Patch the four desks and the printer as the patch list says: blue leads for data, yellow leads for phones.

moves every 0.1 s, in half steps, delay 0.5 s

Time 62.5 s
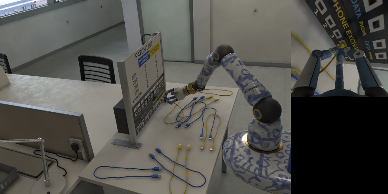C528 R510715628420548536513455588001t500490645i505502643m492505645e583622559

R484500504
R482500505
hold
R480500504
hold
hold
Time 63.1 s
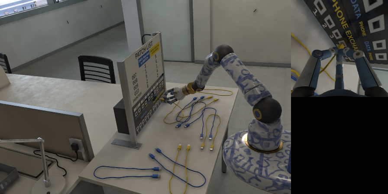C528 R509715628420548536513455588001t500489646i503501642m490505646e582623559

R480500504m507497497
R477500506
hold
R475500505
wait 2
R473500506
hold
R473502506
R477502506
hold
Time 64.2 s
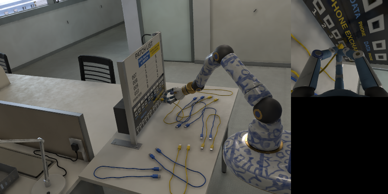C528 R509715629420548536513455588001t500488646i502500641m490504646e582623559

hold
R484502504t500504498i504503503m506498497
R492502500t500497499i510506504m499502499
R494502498t500489500i517510505m492506500
R499502498t500487501i519511506m489507501
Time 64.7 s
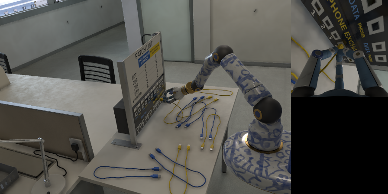C528 R508715629420548536513455588001t500488646i502501641m489505646e582623559

R501500496t500489501i522512507m489506501
R503498497i519510506m494503501
R514496494498500499500t500498500i506503501
R526490489499500498500i499500500
R543484482496500493500
R562478475495502490500
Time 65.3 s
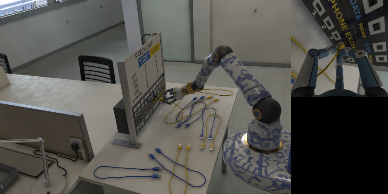C528 R508715628420548536513455588016t500480646i508505642m484509646e582623559

R580472472496508493500
R588472478501516498500
R565486507507536512500
R534502539515554525500e470514502
R514514558523564528500e436542510
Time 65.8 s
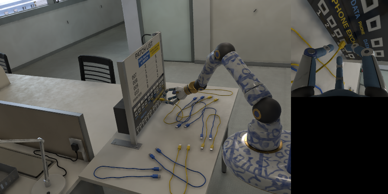C528 R514713626421550536512456589035t500475647i522513647m478513647e585618557

R507514567527568523500
R506514569523570515500
R505514568513570506500
R503514566494568498500
R501514561475562494500
